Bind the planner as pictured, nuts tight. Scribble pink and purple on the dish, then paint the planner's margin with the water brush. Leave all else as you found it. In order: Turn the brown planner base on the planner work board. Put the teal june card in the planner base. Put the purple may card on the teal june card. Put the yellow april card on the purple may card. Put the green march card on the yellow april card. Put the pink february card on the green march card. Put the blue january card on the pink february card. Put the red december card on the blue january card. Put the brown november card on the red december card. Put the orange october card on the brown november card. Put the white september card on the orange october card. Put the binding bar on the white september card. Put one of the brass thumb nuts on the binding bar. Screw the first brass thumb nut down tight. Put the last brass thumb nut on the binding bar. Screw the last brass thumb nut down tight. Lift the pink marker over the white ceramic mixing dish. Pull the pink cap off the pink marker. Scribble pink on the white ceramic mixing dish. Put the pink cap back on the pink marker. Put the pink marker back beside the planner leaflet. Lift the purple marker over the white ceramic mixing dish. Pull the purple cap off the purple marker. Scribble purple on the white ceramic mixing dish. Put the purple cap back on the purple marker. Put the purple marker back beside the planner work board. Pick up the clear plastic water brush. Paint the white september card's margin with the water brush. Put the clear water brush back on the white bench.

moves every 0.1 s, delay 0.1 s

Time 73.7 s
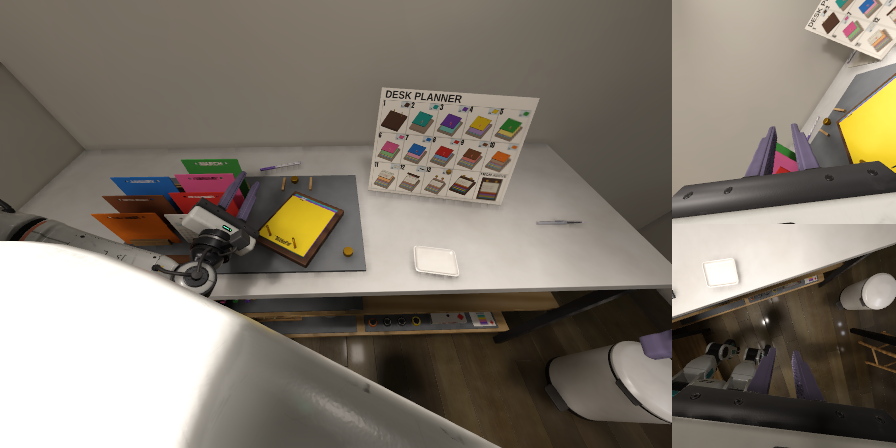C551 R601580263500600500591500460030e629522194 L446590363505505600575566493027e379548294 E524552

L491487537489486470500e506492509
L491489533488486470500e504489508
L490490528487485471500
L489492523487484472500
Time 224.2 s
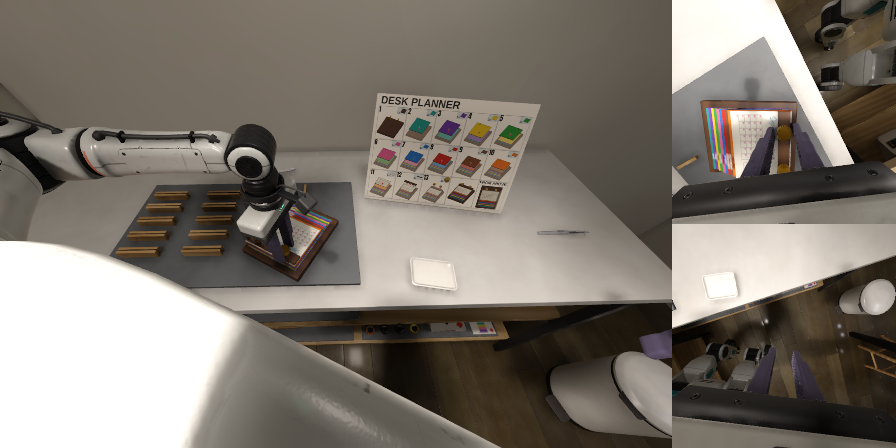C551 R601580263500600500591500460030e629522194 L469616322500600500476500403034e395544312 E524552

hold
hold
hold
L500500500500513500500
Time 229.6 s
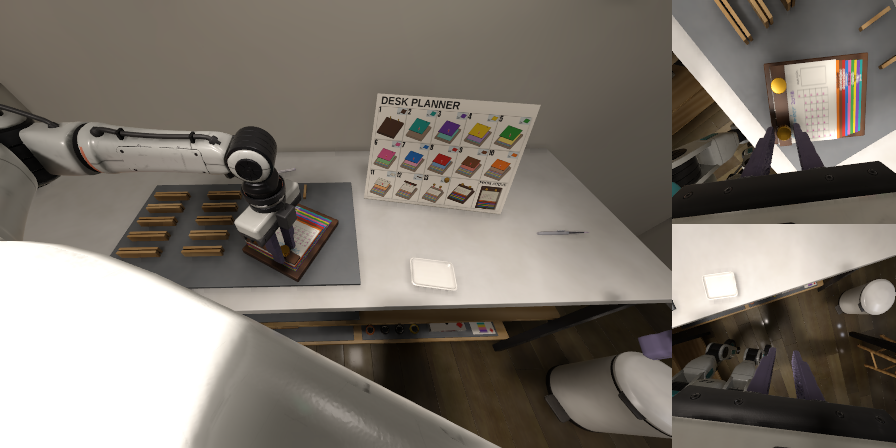C551 R601580263500600500591500460030e629522194 L469616322500600501523499597034e395541313 E524552

L500500500500443500500
L500500500500443500500e499500500
L500500500500443500500
L500500501500443500500
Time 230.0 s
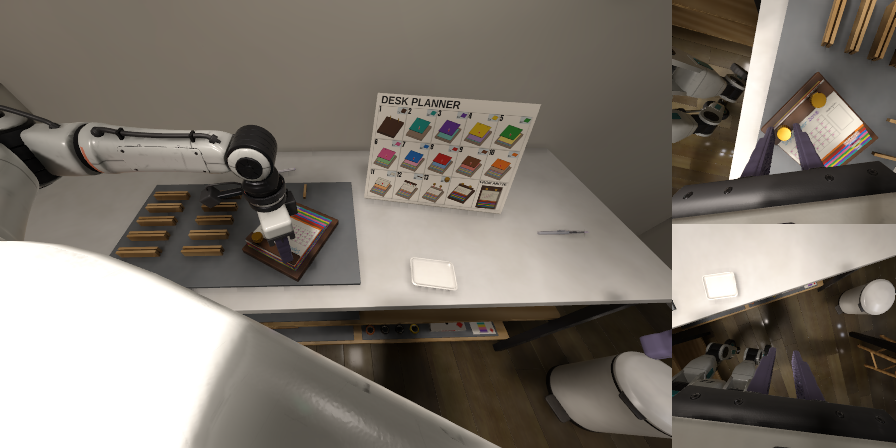C551 R601580263500600500591500460030e629522194 L469616322500600500449500586034e395542313 E524552

L500500500500443500500
L500500500500443499500
L500500500500443500500e499499500
L500500500500443500500
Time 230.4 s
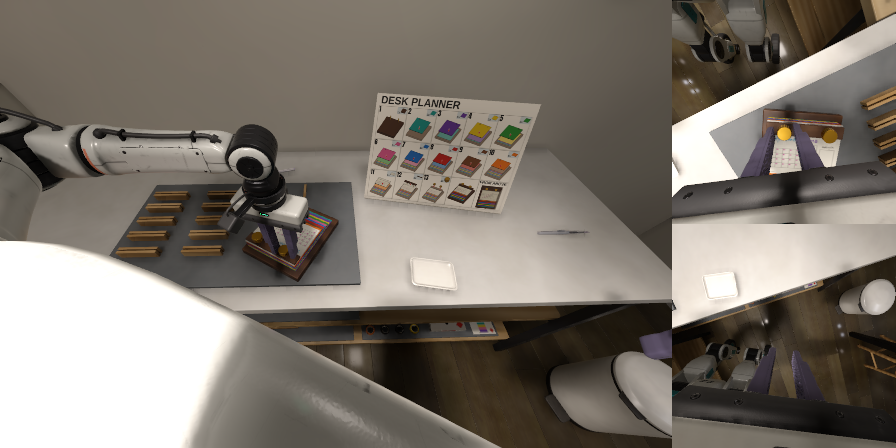C551 R601580263500600500591500460030e629522194 L469616322500600500401500516034e395543312 E524552

L500500500501443500500
L499500500500443500500
L500500500500443500500
L500501500500443500500e500500500
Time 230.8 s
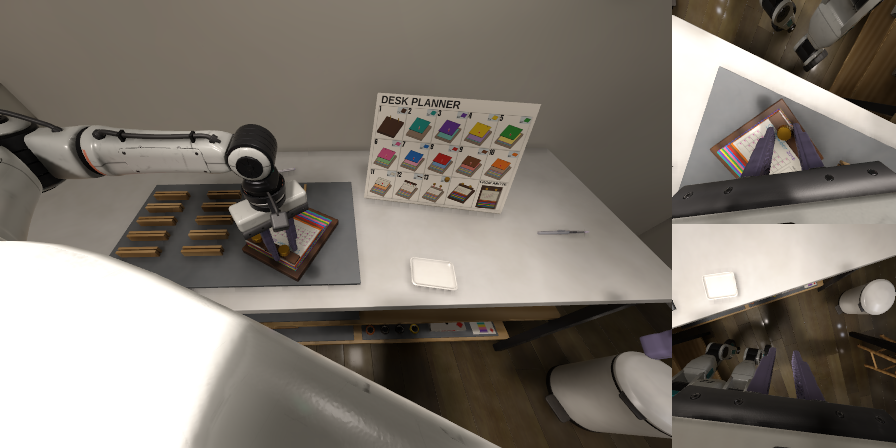C551 R601580263500600500591500460030e629522194 L469616322500600500425500434034e395544312 E524552

L500500500501456500466
L500499500501479500500
hold
L500500500
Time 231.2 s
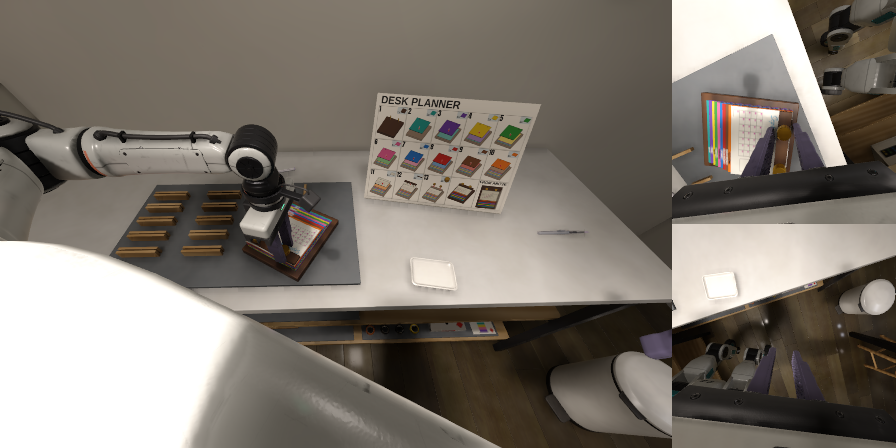C551 R601580263500600500591500460030e629522194 L469616322499600500478500403034e395544312 E524552

hold
hold
L500500500499513500500
L500500500499537500500
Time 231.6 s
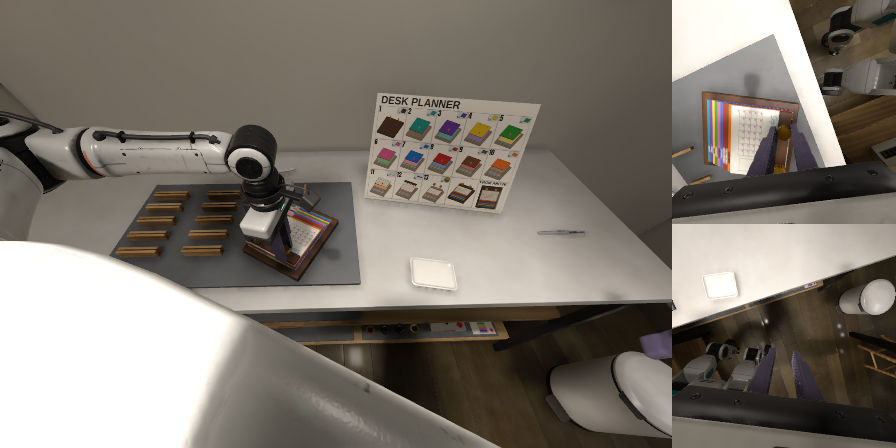C551 R601580263500600500591500460030e629522194 L469616322500600500470500405025e395544312 E524552

L500500500500552500500
L500500501500556500500
L500500501499557500500e500495501
L500500500500557500500
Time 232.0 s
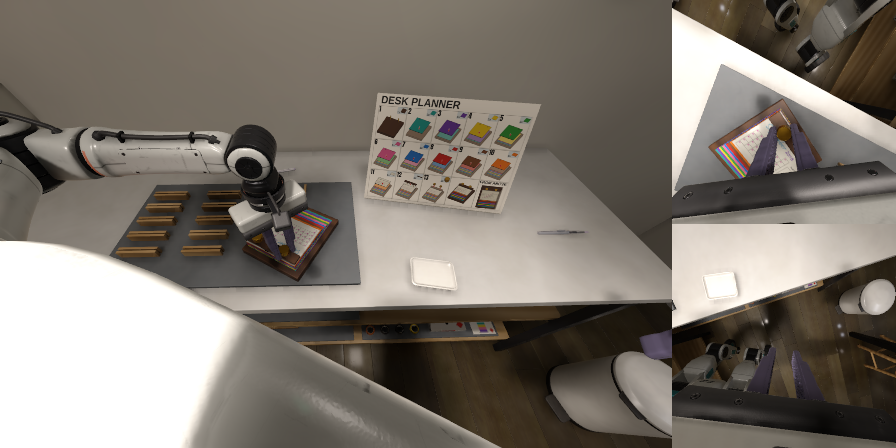C551 R601580263500600500591500460030e629522194 L469616322500600500414500449025e395544312 E524552

L500500500500557500500
L501500500500557501500
L501500500500557501500
L501500500500558500500e501496501
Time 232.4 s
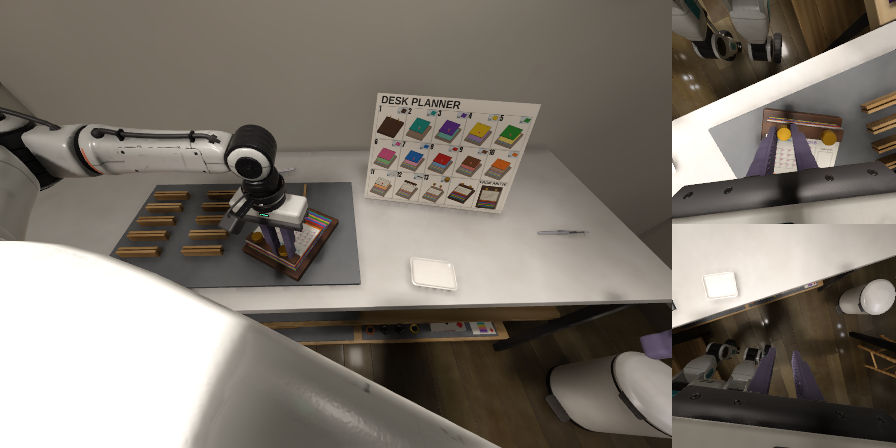C551 R601580263500600500591500460030e629522194 L469616322500600500410500543025e395543313 E524552

L501500500500558500500
L501500500500557500500
L501500500500557500500
L501500500500557500500
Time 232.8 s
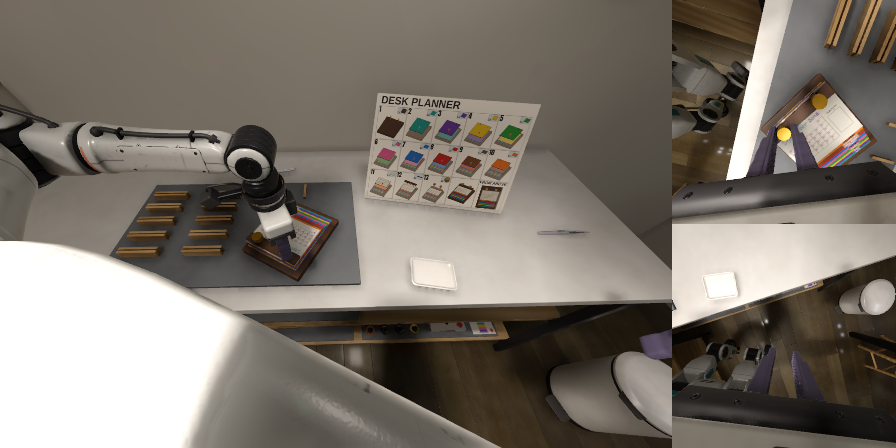C551 R601580263500600500591500460030e629522194 L469616322500600500476500597025e395542313 E524552

L501500500500557500500e501495501
L501500500500557500500
L500500500500557500500
L500500500499557500500
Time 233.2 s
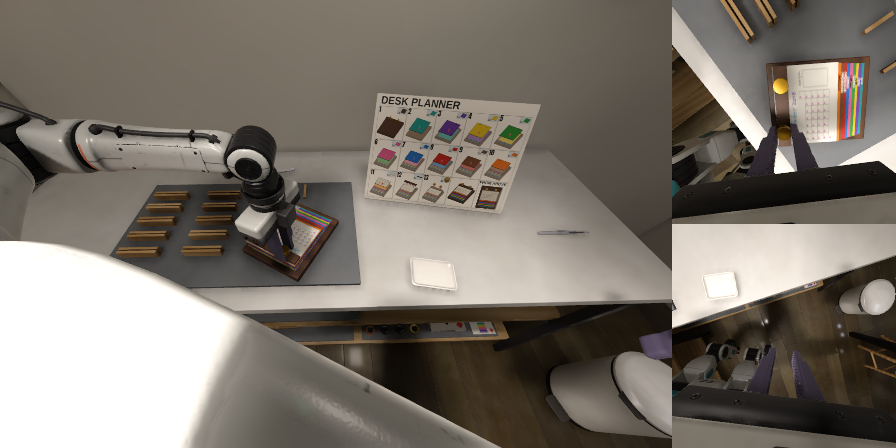C551 R601580263500600500591500460030e629522194 L469616322500600501550499586025e395541313 E524552

L500500500499557500500
L500500500500557500500
L500500500500557500500e501496501
L500500500500557500500
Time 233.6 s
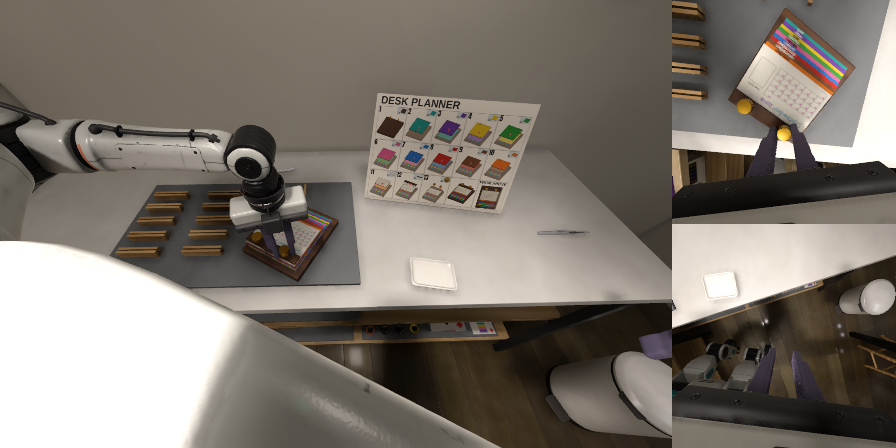C551 R601580263500600500591500460030e629522194 L469616322500600500599500517025e395541313 E524552

L500500500500557500500
L500500500500557500500
L500500500500557500500
L500500500500557500500e502497501
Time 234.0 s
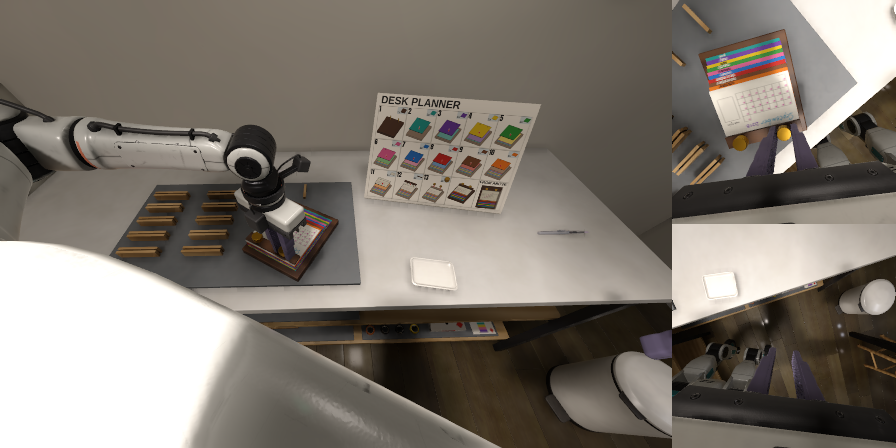C551 R601580263500600500591500460030e629522194 L469616322500600500568500427025e395540313 E524552

L500500500500544500500
L500500500500521500500
hold
hold
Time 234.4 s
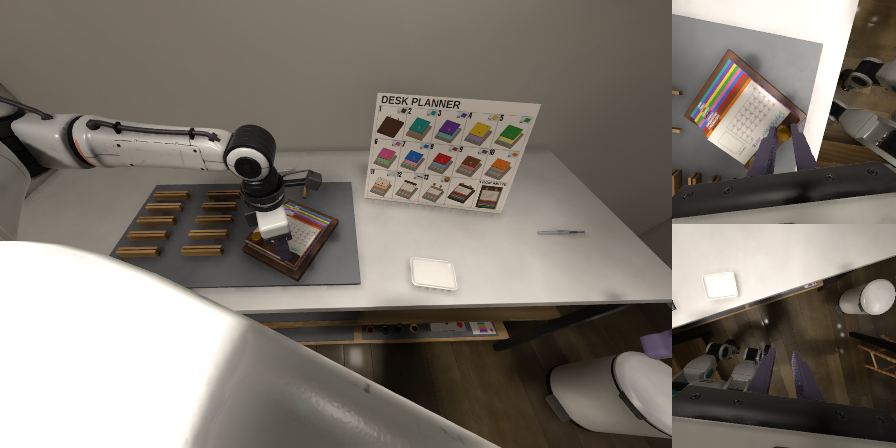C551 R601580263500600500591500460030e629522194 L469616322500600500534500406025e395539313 E524552

L500500500500500500510
L500500500500500500509
hold
hold
L500500500500496500500
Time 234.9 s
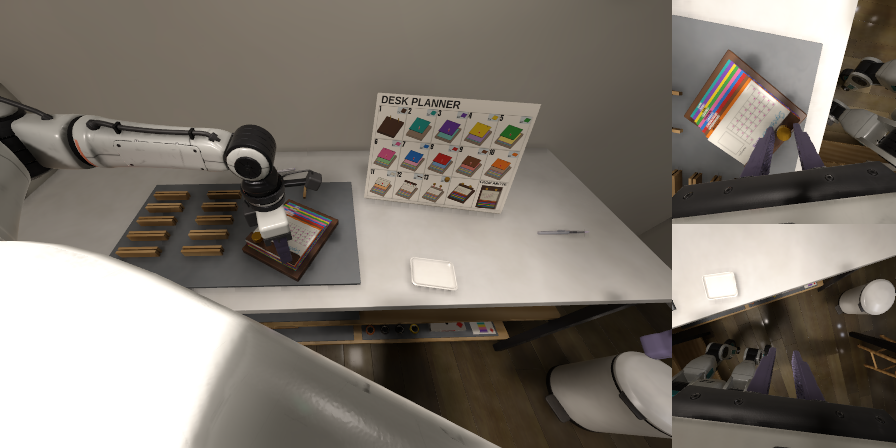C551 R601580263500600500591500460030e629522194 L469616322500600500534500406035e395539313 E524552

L500500500500477500500
L500500500500457500500
L500500500500449500500
L500500500500447500500e500500500
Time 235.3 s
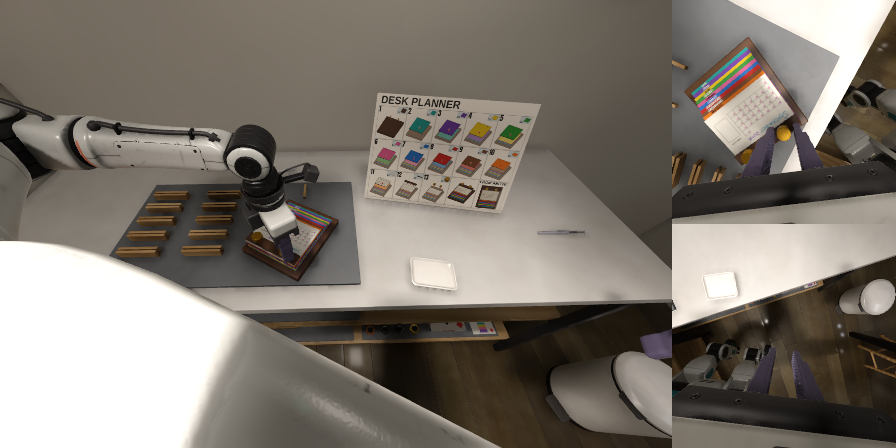C551 R601580263500600500591500460030e629522194 L469616322500600500564500423034e395539313 E524552

L500500500500446500500
L500500500500447500500
L500501500500447500500
L500500500500447500500e500499500
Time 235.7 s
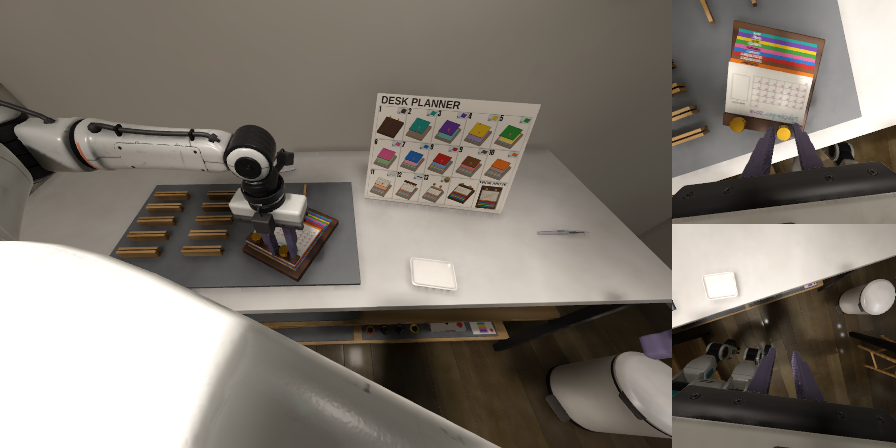C551 R601580263500600500591500460030e629522194 L469616322500600500600500494034e395540313 E524552

L500500500500447500500
L500500500501446501500
L500500500500446501500
L501500500500447500500
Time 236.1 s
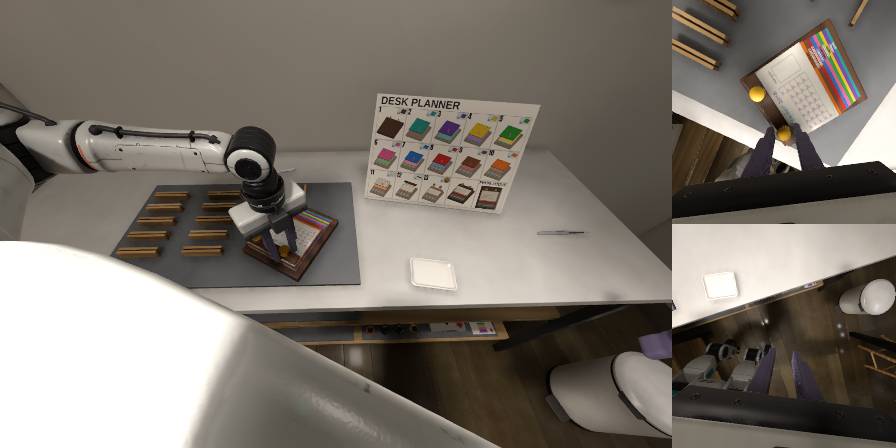C551 R601580263500600500591500460030e629523194 L469616322500600500565500576034e395541313 E524552

L500500500500447500500e499500500
L500500500500447500500
L500500500500447500500
L500500500500447500500
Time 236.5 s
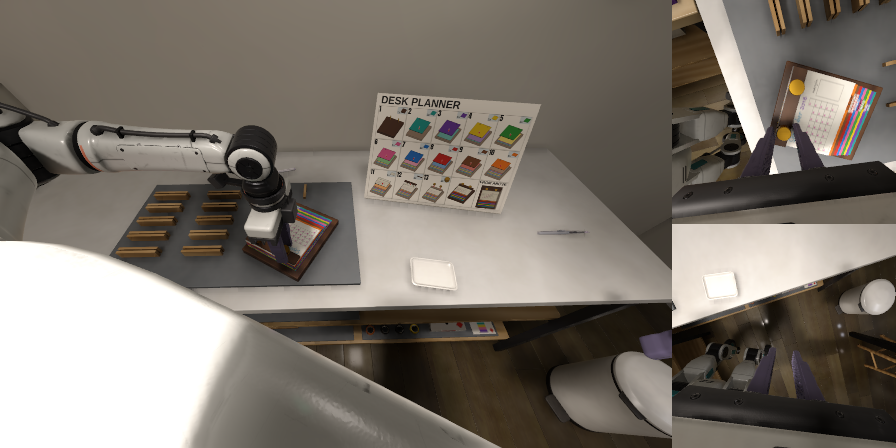C551 R601580263500600500591500460030e629522194 L469616322500600500499500600034e395541313 E524552

L500500500500447500500e500500500
L500500500501446500500
L500500500501446500500
L500500500500447500500
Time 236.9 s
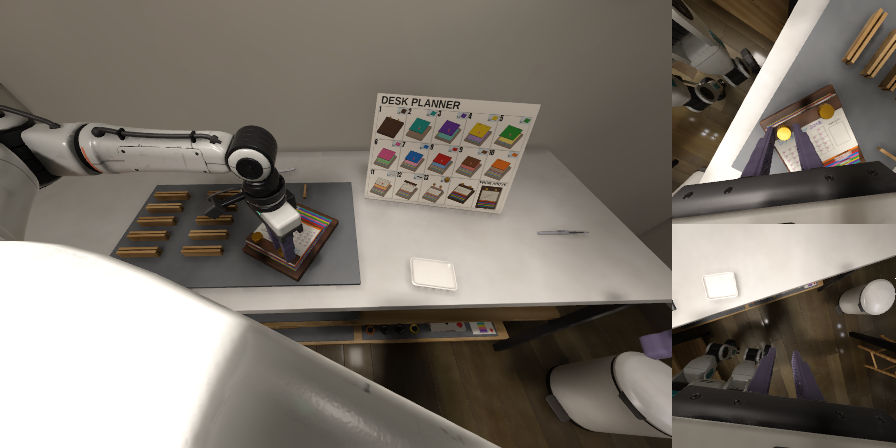C551 R601580263500600500591500460030e629522194 L469616322500600501426499567034e395542313 E524552

L500500501500447500500
L500500500500447500500e499500500
L500500500500447499500
L499500500500450499466
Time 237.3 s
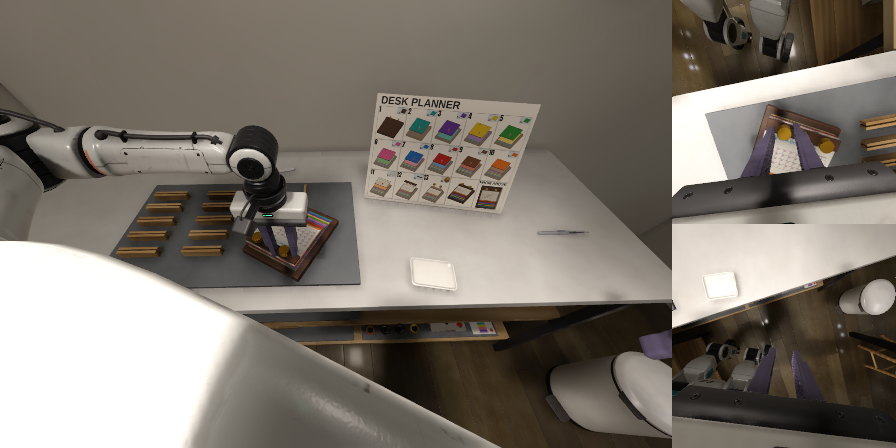C551 R601580263500600500591500460030e629522194 L469616322499600500400499492034e395543313 E524552

L499500500500469500500
hold
L501500500500499500500
hold
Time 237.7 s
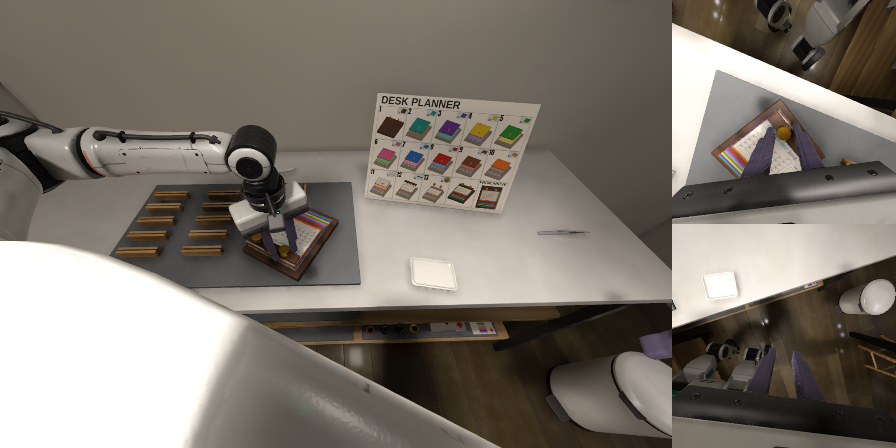C551 R601580263500600500591500460030e629522194 L469616322500600500415500447033e395544312 E524552

hold
L500500500500504500500
L501500500500525500500
L501500500500546500500e500496501
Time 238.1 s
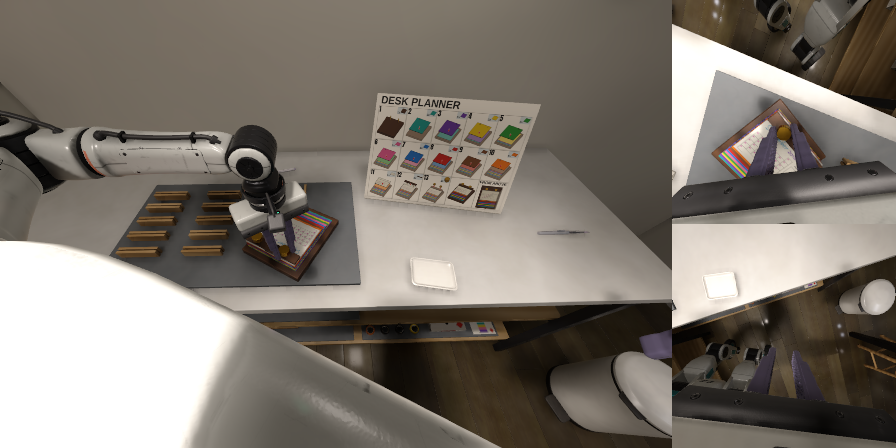C551 R601580263500600500591500460030e629522194 L469616322500600500412500453025e395544312 E524552

L501500500500555500500
L501500500500557500500
L501500500500557500500
L500500500500557500500
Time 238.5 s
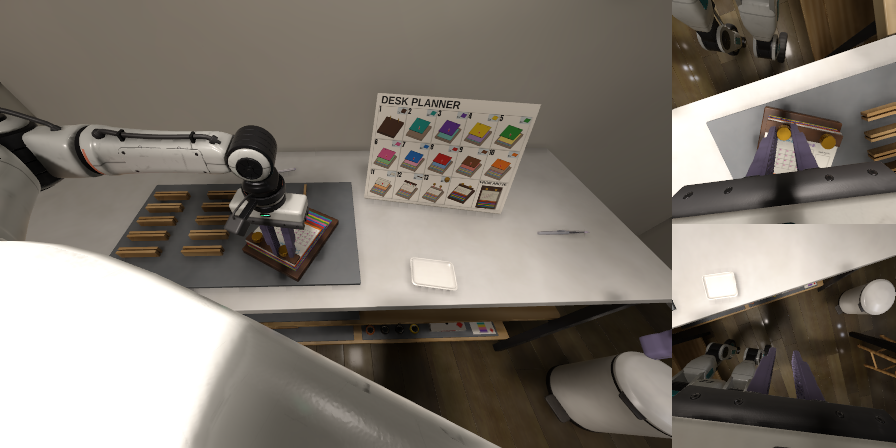C551 R601580263500600500591500460030e629522194 L469616322500600500406500535025e395543312 E524552

L500500500500557500500e502495501
L500500500500557501500
L500500500500557501500
L500500500500557500500
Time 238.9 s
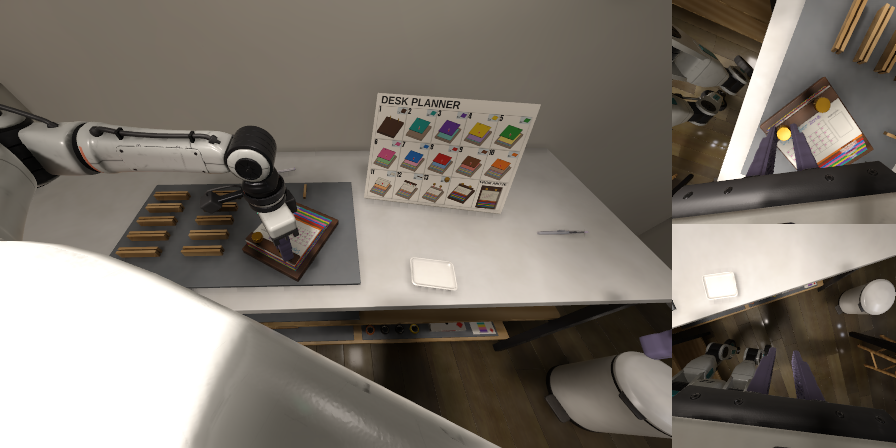C551 R601580263500600500591500460030e629522194 L469616322500600500467500594025e395542313 E524552

L500500500500557500500
L500500500500557500500
L500500500500557501500e502495502
L500500500500557501500
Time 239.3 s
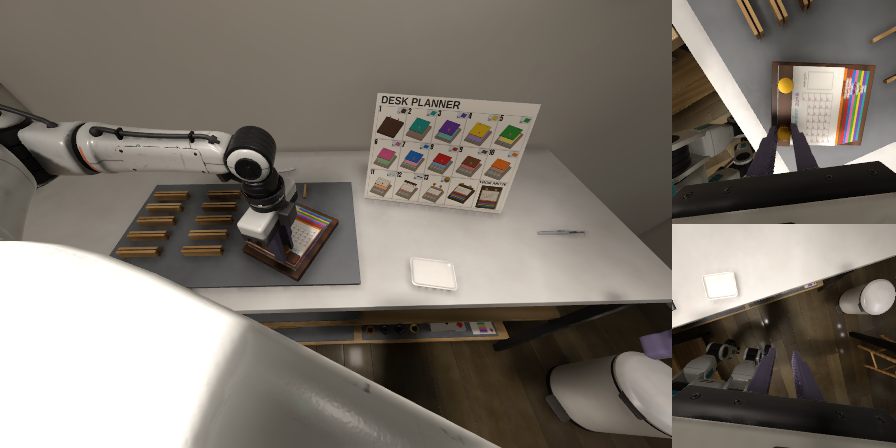C551 R601580263500600500591500460030e629522194 L469616322500600500551499586025e395541313 E524552

L500500500499558500500
L500500500499558500500
L500500501500557500500
L500500500500557500500
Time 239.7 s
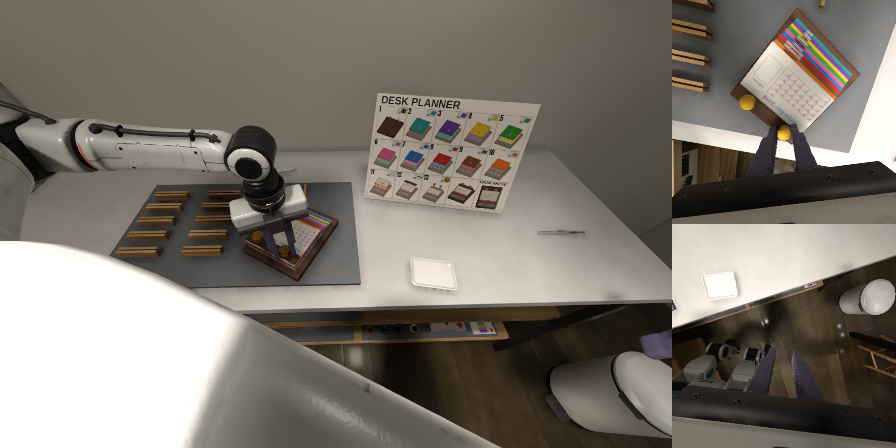C551 R601580263500600500591500460030e629522194 L469616322500600500599500516025e395540313 E524552

L500500500500558500500e501495501
L500500500500558500500
L500500500500558501500
L500500500500554500500
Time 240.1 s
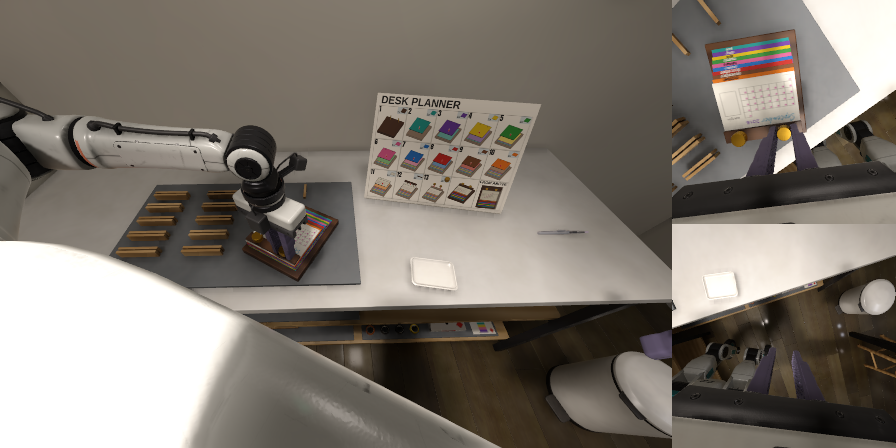C551 R601580263500600500591500460030e629522194 L469616322500600500575500434026e395539313 E524552

L500500500500533500500
L500500500500511500500
L500500500500503500500
hold
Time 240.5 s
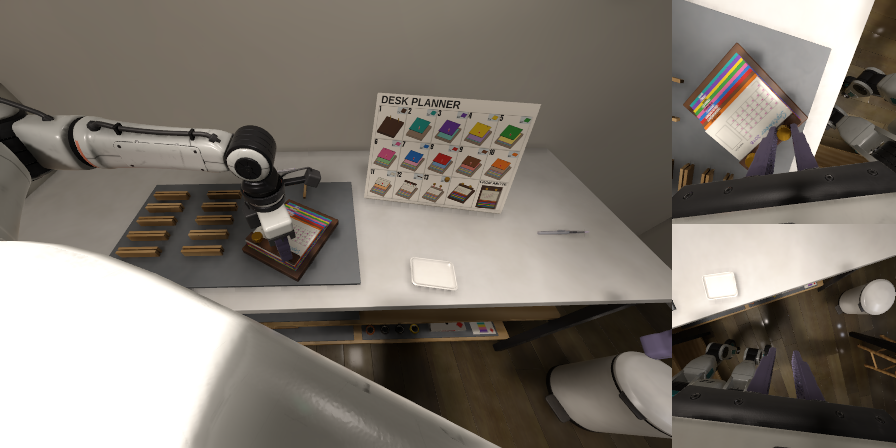C551 R601580263500600500591500460030e629522194 L469616322500600500544500410025e395539313 E524552

hold
L500500500500508500500
L500500500500515500500
L500500500500511500500
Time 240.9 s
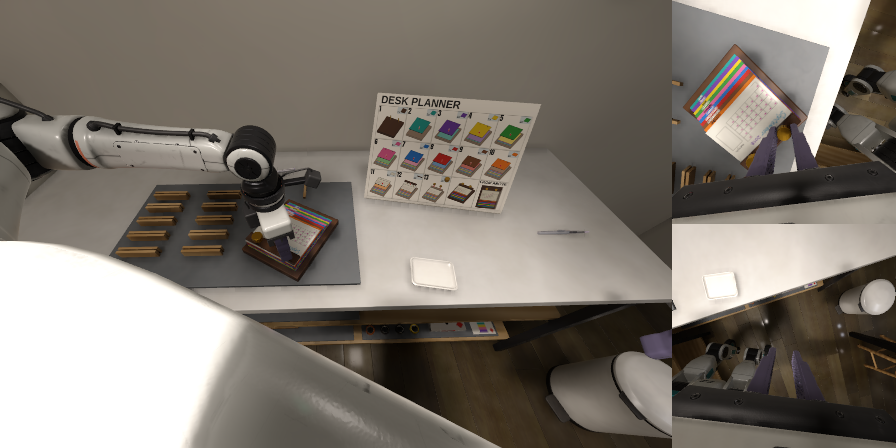C551 R601580263500600500591500460030e629522194 L469616322500600500539500408025e395539313 E524552

hold
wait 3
L500500500500500500513
hold
hold
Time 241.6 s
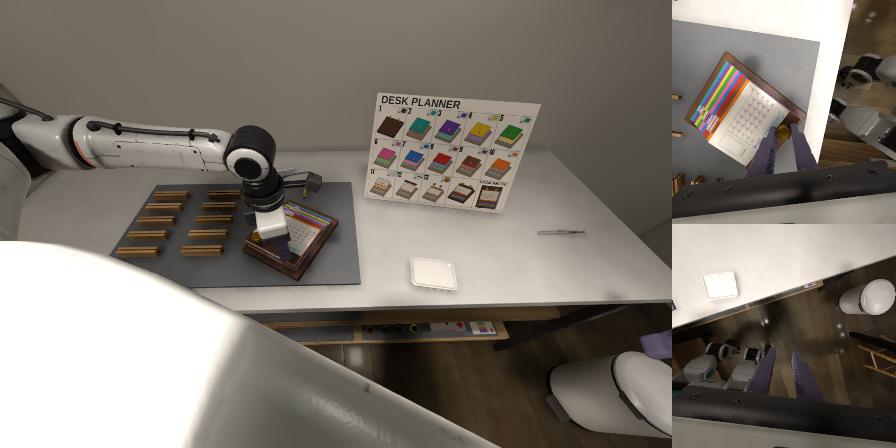C551 R601580263500600500591500460030e629522194 L469616322500600500530500405025e395539313 E524552

hold
hold
hold
L500491500
L500476500
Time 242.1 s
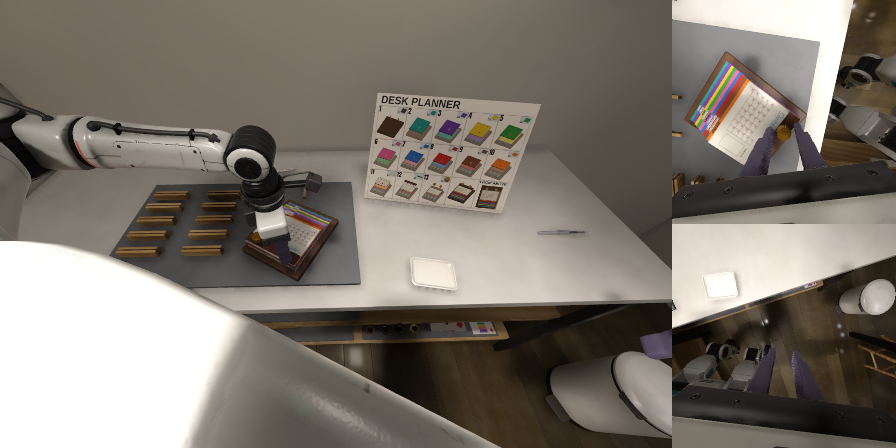C551 R601580263500600500591500460030e629522194 L469616322500600500530500405038e395539313 E524552

L500462500
L500453500e500482501
Re500498500 L500461500e501484501
L500482500
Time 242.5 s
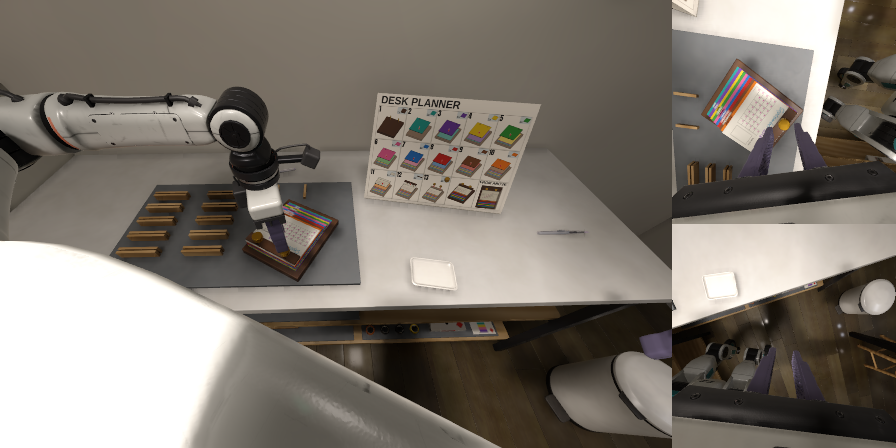C551 R601580263500600500591500460030e629522194 L469601322500600500530500405038e394534313 E524552

hold
hold
hold
B500500497
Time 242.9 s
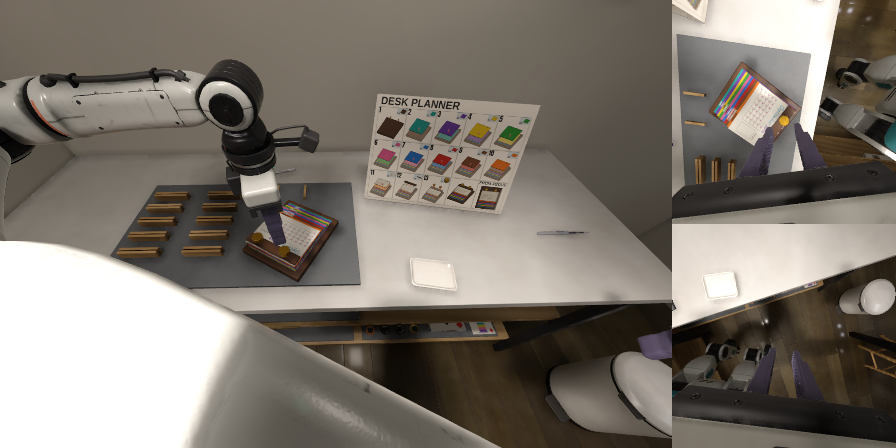C551 R601580263500600500591500460030e629523194 L469597322500600500530500405038e394533313 E524552

B501500487
B503500474
L501500500 B505500460
R501500499 B506500449
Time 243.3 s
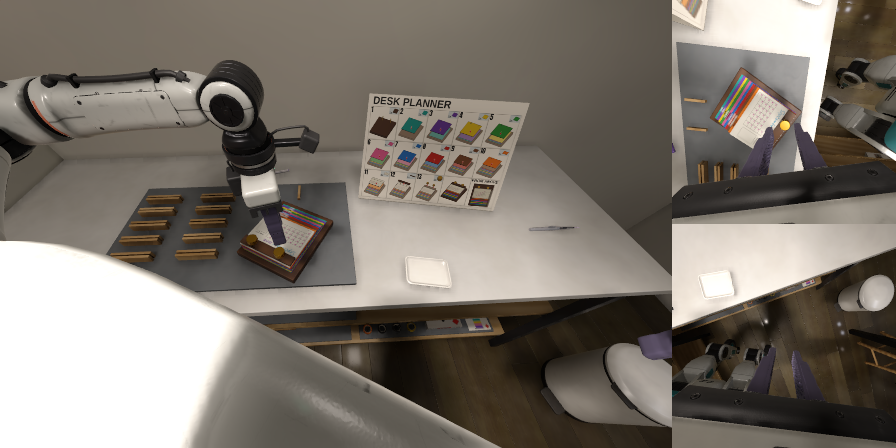C551 R601580263500600500591500460030e629523194 L469597322500600500530500405038e395533313 E524552

L501500500 B507499440
L501500500500501500500 B508499433
B508500429
B508500428
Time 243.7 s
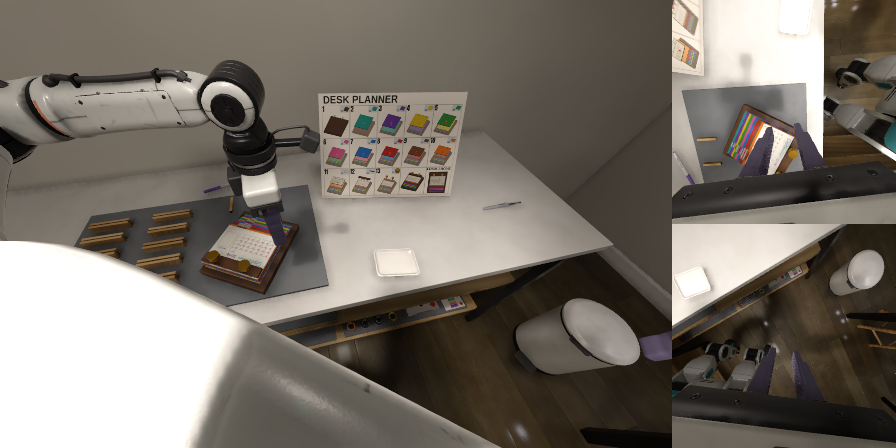C551 R601580263500600500591500460030e628523190 L469597322500600500529500404038e398533316 E524552

R500500499 B508499429
B508499433
B507500440
R499500501 B506500449
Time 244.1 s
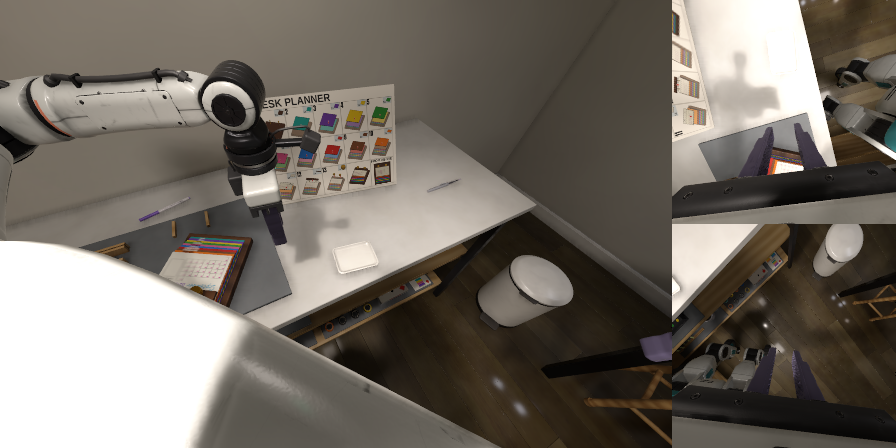C551 R601580263500600500591500460030e628523191 L469597322500600500529500404038e397533316 E524552

B504500460
B503500473
L499500500 B502500486
R499500501 L498500500500499500500 B502500491
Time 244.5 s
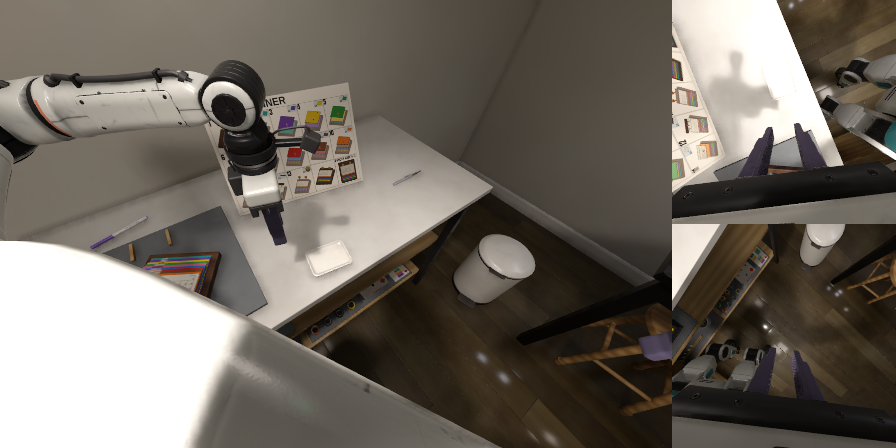C551 R601580263500600500591500460030e629523194 L469597322500600500529500404038e395533313 E524552

B505500482
L501500500500500500500 B510499465
R502501500 B515499449
R502501499 B518499440
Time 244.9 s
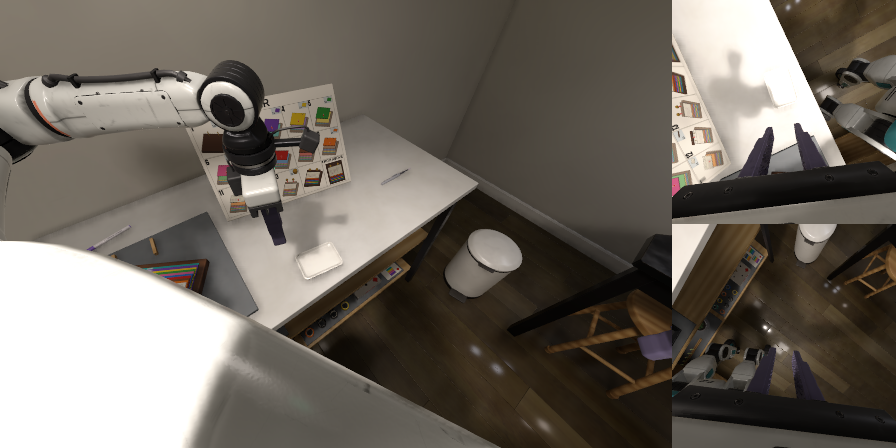C551 R601580263500600500591500460030e629523194 L469597322500600500530500405038e395533313 E524552

B518499439
B516499444
B513500454
B509500468
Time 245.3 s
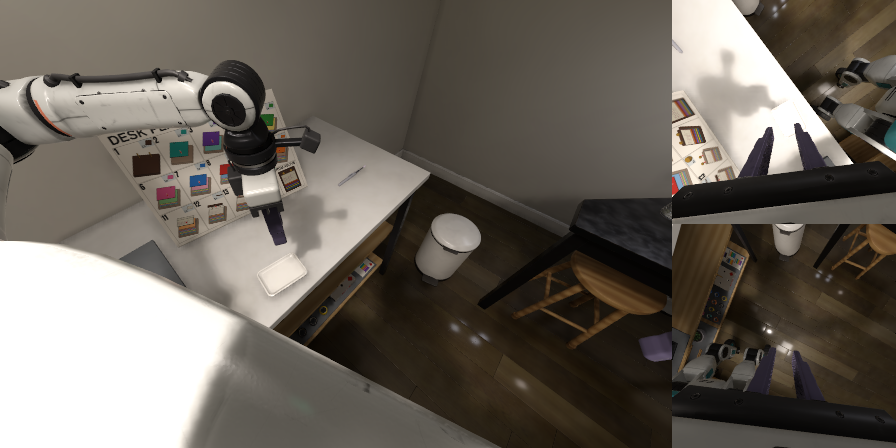C551 R601580263500600500591500460030e628523192 L469597322500600500530500405038e396533315 E524552

R499499501 B504500486
R499499501 L498499499
hold
L500500500
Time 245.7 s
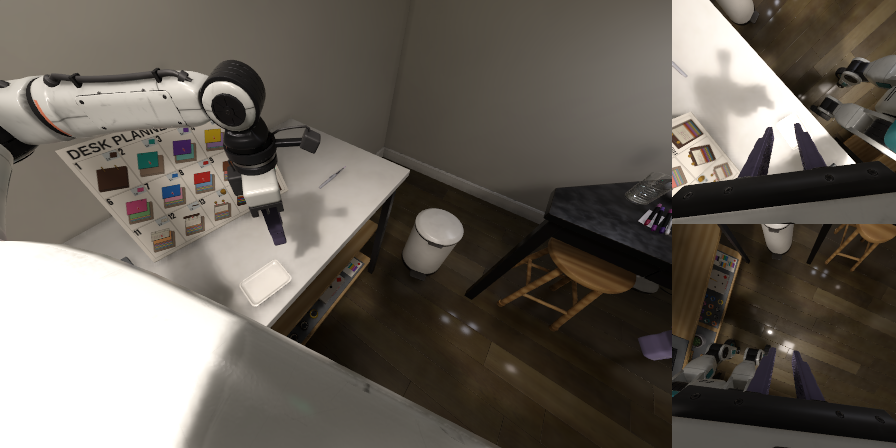C551 R601580263500600500591500460030e629523194 L469597322500600500530500405038e394533313 E524552

hold
hold
hold
R488505526507502503510 L503521511502486496500
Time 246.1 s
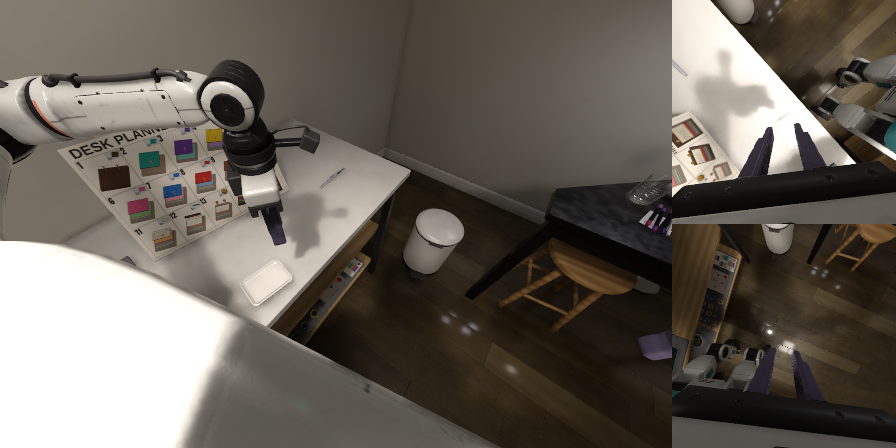C551 R601580263500600500591500460030e629523194 L469597322500600500530500405038e395533313 E524552

R476510553514503506500 L504541523504472492500
R471511563517505508500 L494545527504467489500
R470510562519507510500 L482539525506468486500
R468508559521508512500e500504516 L468532519508470485500
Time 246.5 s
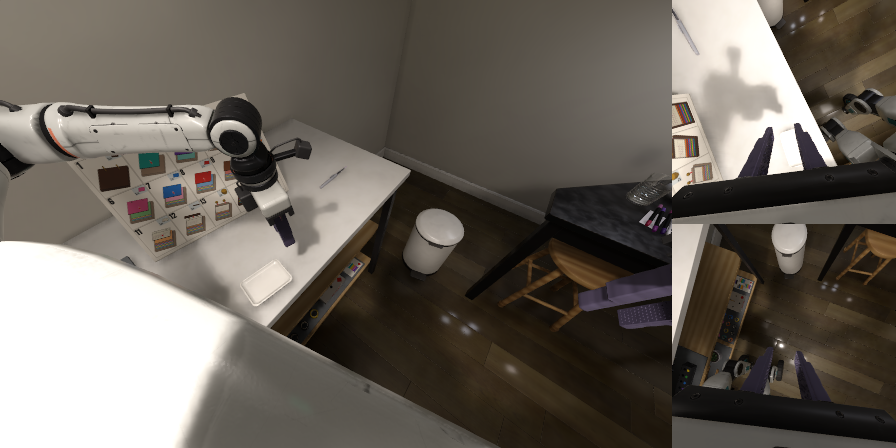C551 R591584285491598520588517456040e629522205 L468612331511599507565498424038e386538305 E524552

R465506557521508514500e500507515 L456525514509472486500
R461505553521507517500e500511513 L447519507509476488500
R457505548521506519500e500513512 L442513501509480489500
R453504540521504521500 L440507494509483492500
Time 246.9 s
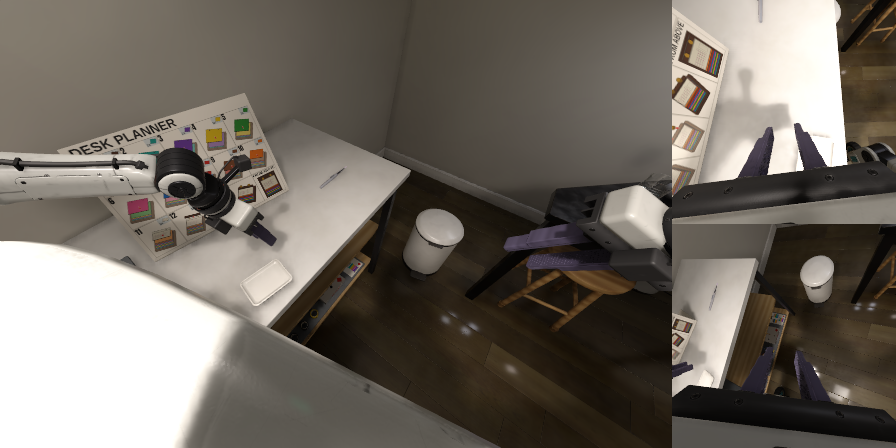C551 R577587307477586546577544455040e629525210 L451622336523594524587492451038e373535286 E524552

R448502533520502523500 L439504490509485494500
R444501525518499525500 L439501487510488496500e492477434
R441500516517495526500 L439499484511491498500e499479437
R440499505515492527500 L440496482511494499500e505477443
